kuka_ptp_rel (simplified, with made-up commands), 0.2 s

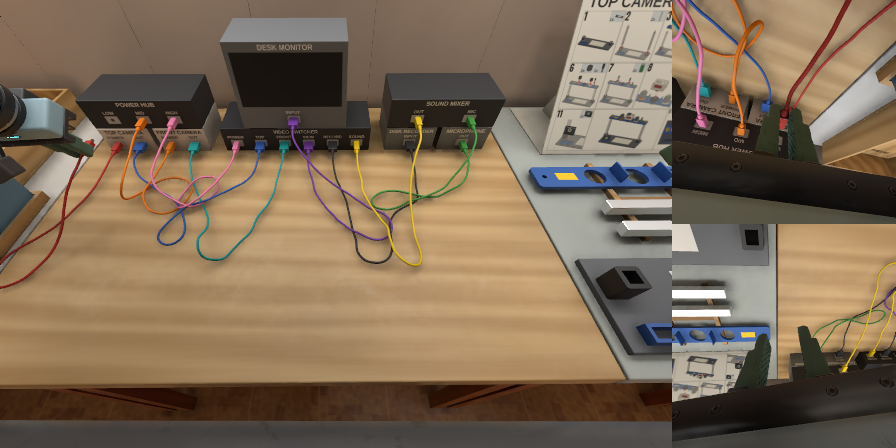R joints 150 76 -93 113 100 -96 24, 463 -387 233, 25 7 -97, -26 97 0, 32. L joints 142 67 -114 95 80 -60 36, 616 451 109, 50 4 -87, -9 100 0, 11. Torso joints 340. Base. Head 0 53. Camera 210 0 432, 60 0 -80, 0 -100 0

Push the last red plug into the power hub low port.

R: PTP_REL {A1 -0.10, A2 0.05, A3 -0.07, A4 0.09, A5 -0.07, A6 0.11, A7 0.02}
L: PTP_REL {A1 -2.98, A2 -5.03, A3 0.45, A4 -10.88, A5 6.23, A6 3.59, A7 -10.46}
L: GRIP(0.0)
SET_torso({t1 1.0})
